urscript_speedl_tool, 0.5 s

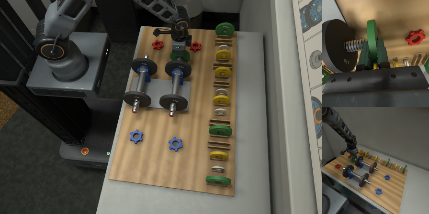R 17 882 721, 0 100 0, 15 0 99, 12. Base. Camera 1006, -7 89 46, 100 7 0

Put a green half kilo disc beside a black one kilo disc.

speedl(in_tool([-0.001, -0.025, -0.001, -0.01, 0.02, 0.00]), a=5)
rq_move(255)
set_base([0.000, 0.000, 0.000])
